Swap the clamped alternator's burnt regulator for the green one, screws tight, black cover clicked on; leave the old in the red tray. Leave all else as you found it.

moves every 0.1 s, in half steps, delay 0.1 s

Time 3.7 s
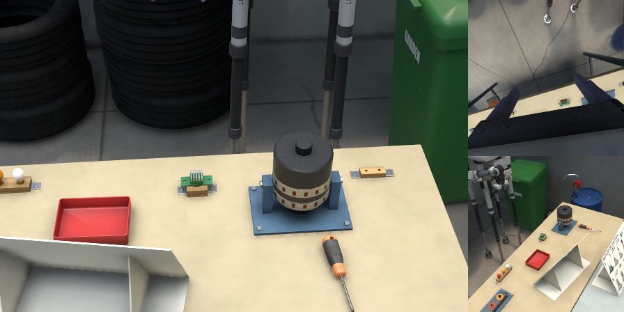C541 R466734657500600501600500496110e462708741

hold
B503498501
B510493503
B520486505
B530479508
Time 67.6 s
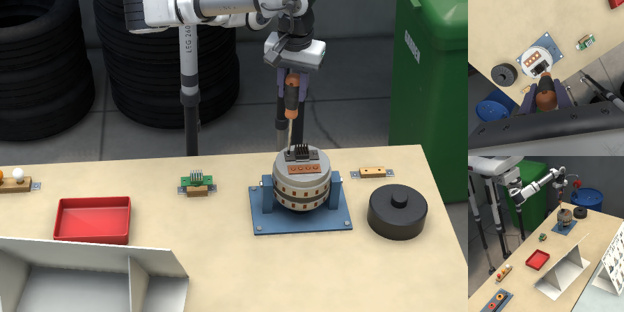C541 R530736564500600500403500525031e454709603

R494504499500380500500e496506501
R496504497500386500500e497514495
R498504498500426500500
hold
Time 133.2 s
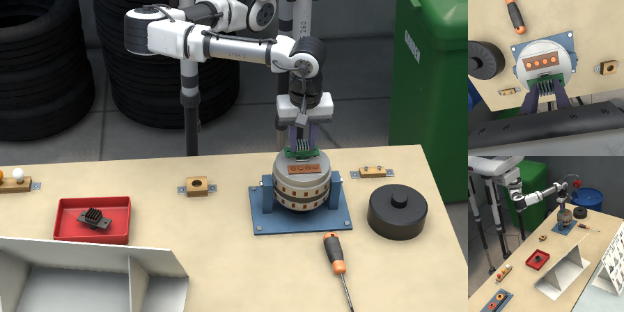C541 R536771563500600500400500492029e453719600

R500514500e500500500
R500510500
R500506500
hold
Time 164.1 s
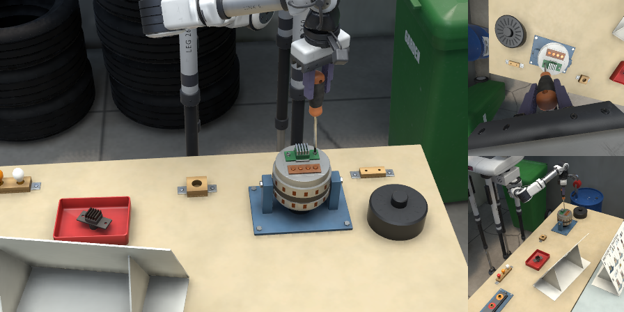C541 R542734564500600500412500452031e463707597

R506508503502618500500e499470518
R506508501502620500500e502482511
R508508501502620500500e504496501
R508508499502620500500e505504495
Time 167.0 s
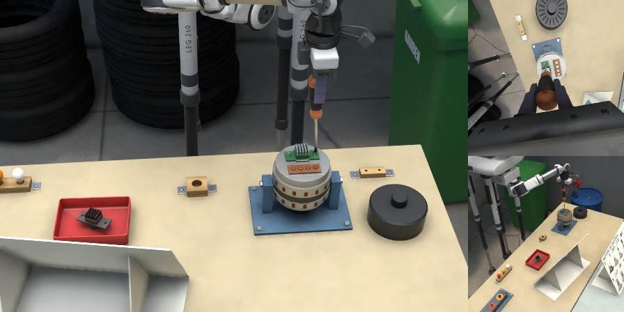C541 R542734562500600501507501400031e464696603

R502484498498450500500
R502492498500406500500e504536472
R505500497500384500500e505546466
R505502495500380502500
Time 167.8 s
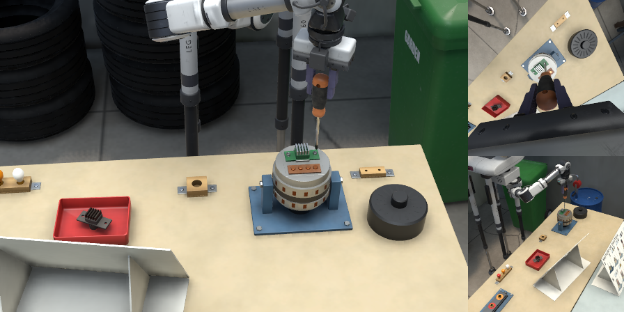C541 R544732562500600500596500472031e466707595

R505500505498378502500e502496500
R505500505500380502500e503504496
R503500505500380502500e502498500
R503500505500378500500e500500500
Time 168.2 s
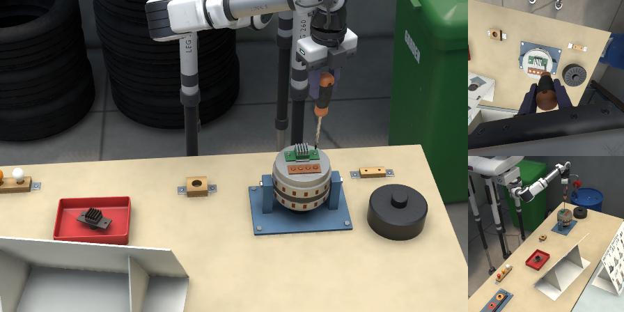C541 R545732563500600500583500556031e467707594

R501500506500378500500e498500502
R499500508500378500500e495500503
R497500506500378500500e495500503
R495500505498378500500e495496505
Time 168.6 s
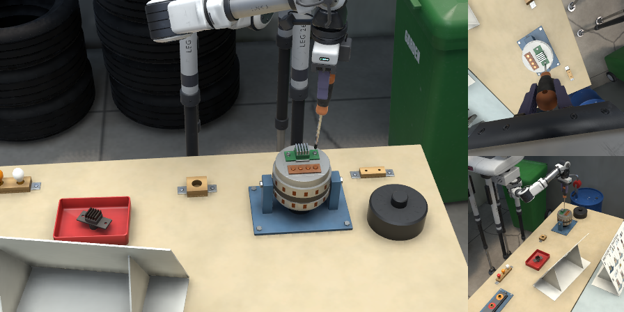C541 R545733564500600500509500600031e466707595

R495500505498378502500e495498503
R495500505498378502500e496504499
R495500503500378500500e496502501
R494500499500380500500e495500503
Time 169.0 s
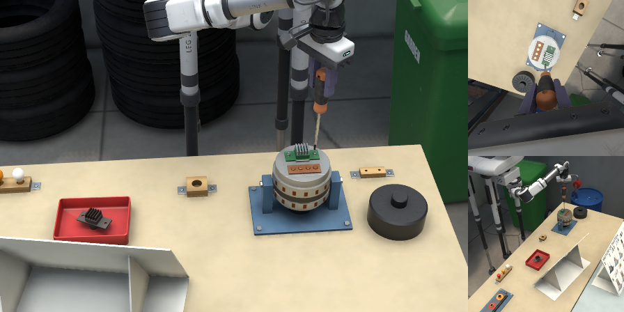C541 R544732565500600499429500570031e465708595

R492500499500380500500e495498503
R494500499500386502500e494490509
R496508499500426500500e494490509
R498514500500476500500e493496507
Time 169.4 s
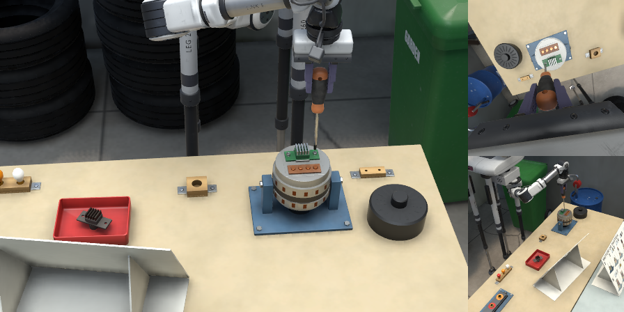C541 R543733565500600500400500492031e464707596

R502510500500522500500e495492507
R504504501500554500500e499486508
R504500501500584500500
R506500501500604500500
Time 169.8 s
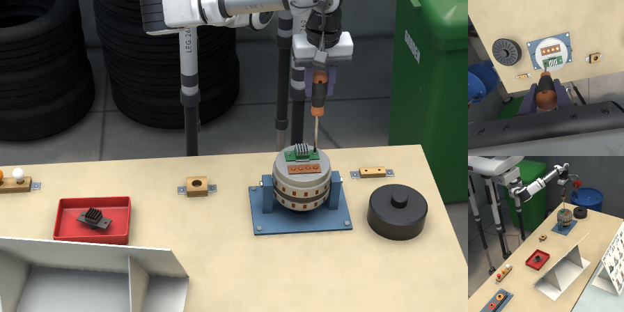C541 R543735565500600500400500498031e463705598

R506500501500612502500e502474514
R506500499500614500500e505480509
R505500497500616500500e504496501
R505500497500616500500e506496499
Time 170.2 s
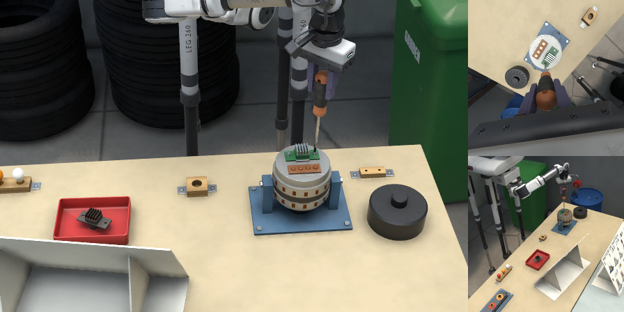C541 R545735565500600500428500569031e464700600

R505500495500616500500e505500497
R503500494500616500500e505506493
R501500494502616498500e503504496
R501500494502614498500e502500498
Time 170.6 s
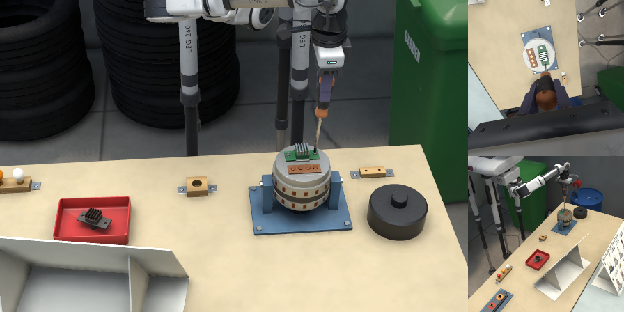C541 R545735564500600499504501600031e465700600

R501500496502614500500e503502496
R499500496500616500500e500498500
R497500495500616498500e498504500
R497500495500616498500e498500502
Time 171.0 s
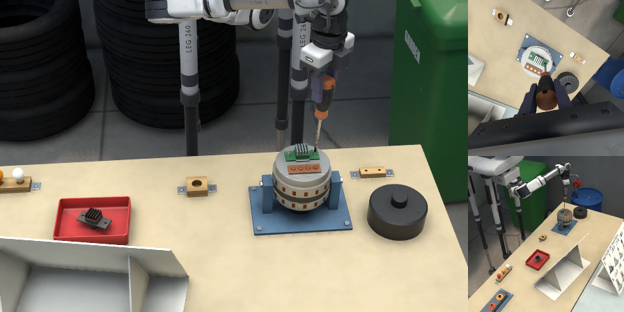C541 R545735563499600500577501564031e465700599

R496500497500616498500e498502502
R496500497500616498500e494504501
R496500499500614498500e493500503
R496500499500614498500e494504501
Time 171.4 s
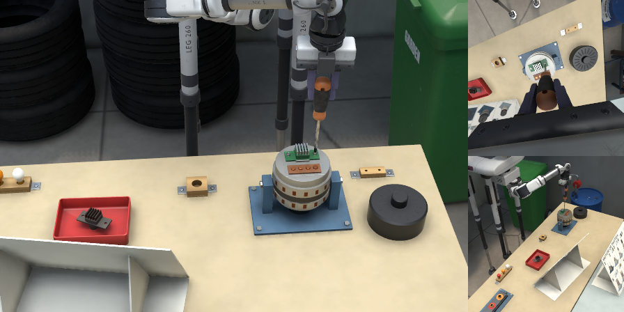C541 R544735562499600500599501486031e465700600

R496502501500616498500e493498507
R496502501500616498500e491506503
R495502503498616498500e491502505
R497502504498608498500
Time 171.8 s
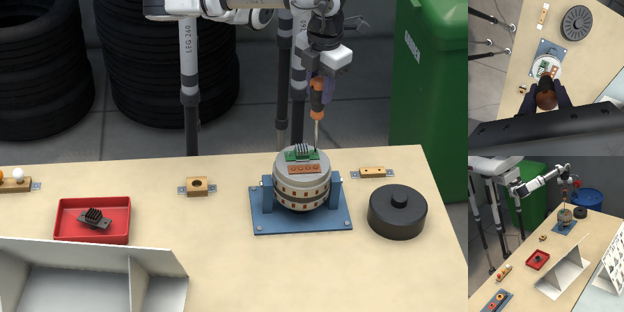C541 R543735562499600500556501417031e464700600

R500502502498570498500
hold
hold
hold
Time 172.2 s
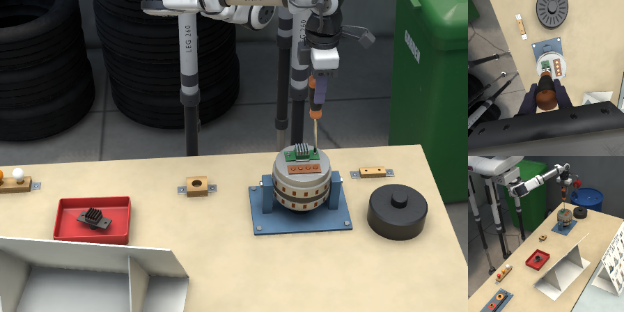C541 R542735563499600500508500400031e464697602

R500492500498500498500
R500484500498492498500
R500486498500452500500
R501494496500406500500e504536474
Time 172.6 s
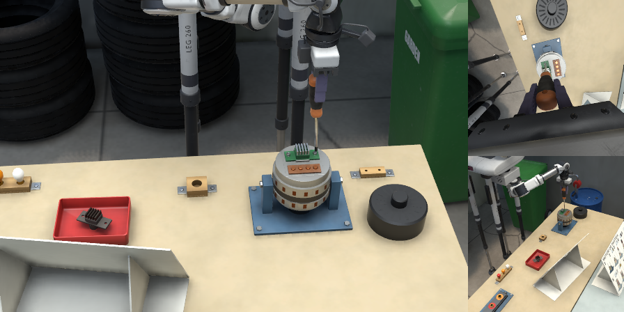C541 R543733563500600500509500400031e463697603

R503500494500384500500
R505500495500380500500
R507500497500378502500e510532475
R507500497500378502500e508510489
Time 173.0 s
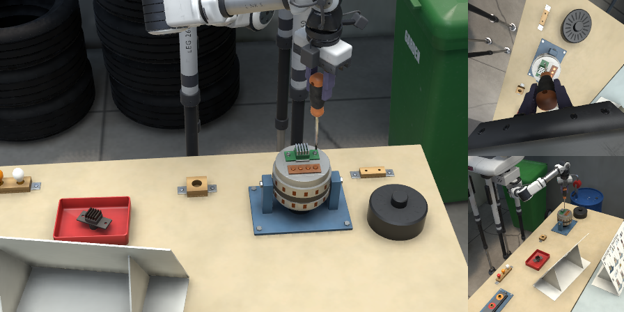C541 R543733562500600500575500434031e465706596

R506500501498380500500e502496500
R506500501500380500500e503504496
R506500503500378500500e504498499
R506500503500378502500e504500499
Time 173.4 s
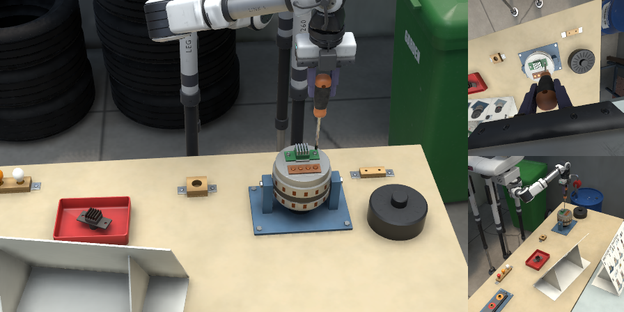C541 R544733562500600500599500516031e466708594

R503500507498378502500e502498500
R503498507498378500500e500496502
R503498507500378500500e498502500
R501500506500380502500e498498502
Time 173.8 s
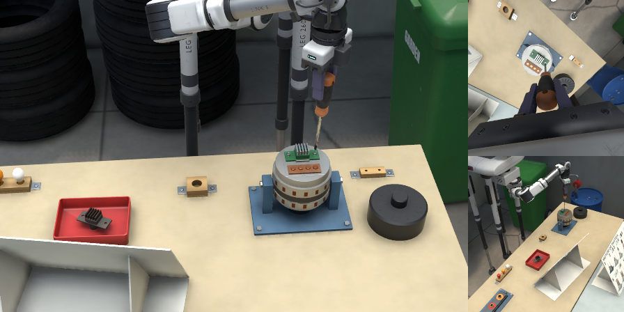C541 R545733563500600500550500586031e466708594

R499500506500380502500e498504500
R497500508500378500500e495500503
R495500505500378500500e493494507
R493500503500378500500e493500503
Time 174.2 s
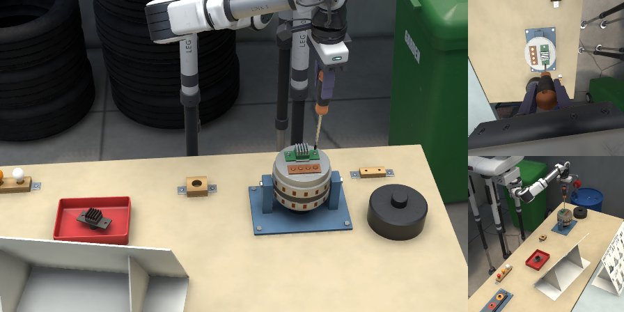C541 R545733564500600500466500594031e466708594

R493500503500378502500e493502503
R495500503498378500500e493496507
R494500501498378500500e493502503
R494500501500386500500e495496505
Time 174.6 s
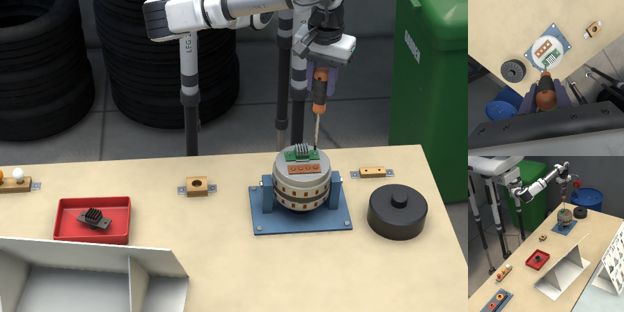C541 R544733565500600500406500533031e465707596

R496508499500428500500e495496505
R498514500500476500500e495498505
R502512500500522500500e495492507
R504504501500554500500e498478512
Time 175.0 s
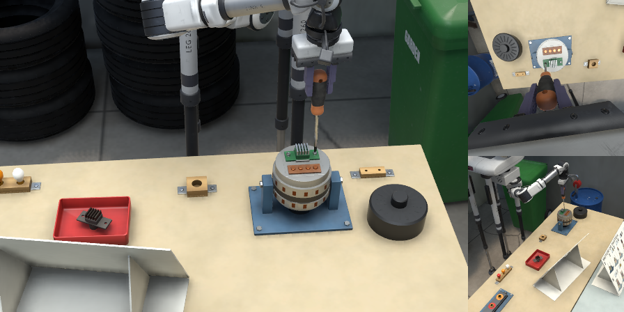C541 R543734565500600500402500480031e463707596

R506500499500584500500e500478510
R506500499500604500500
R506500499498614500500
R506500499498614500500e504478513
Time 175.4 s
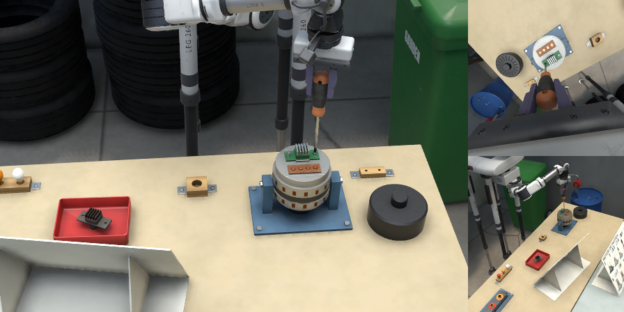C541 R544735565500600501406500535031e464703599

R507500497498614500500e506492503
R505500495500616500500e507498497
R503500492500616498500e503504494
R501500494500616498500e503506494
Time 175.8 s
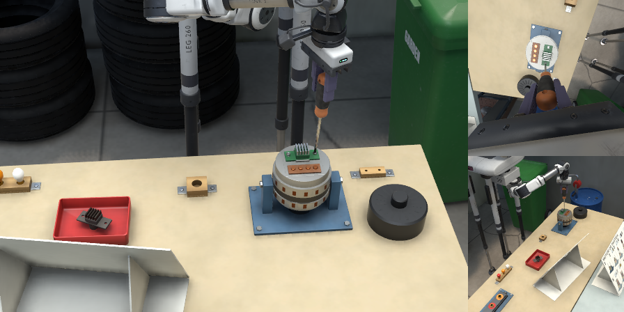C541 R545735564499600500463500593031e465700600

R501500494500616498500e502498500
R501500494500614498500e502500498
R499500494500614498500e502500498
R497500493500616498500e500502498
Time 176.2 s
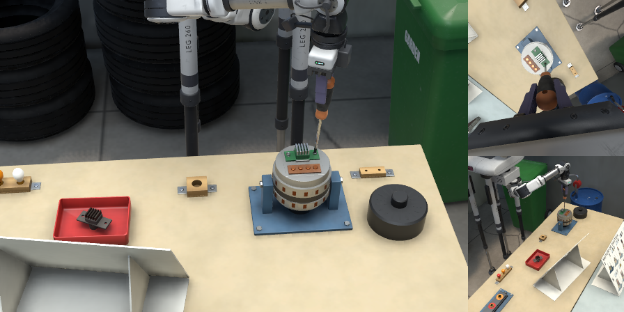C541 R545735563500600500544500590031e465700599

R497500495500616498500e498504500
R497500495500616498500e497498504
R496500497500616498500e496502501
R494500499500616498500e493500503
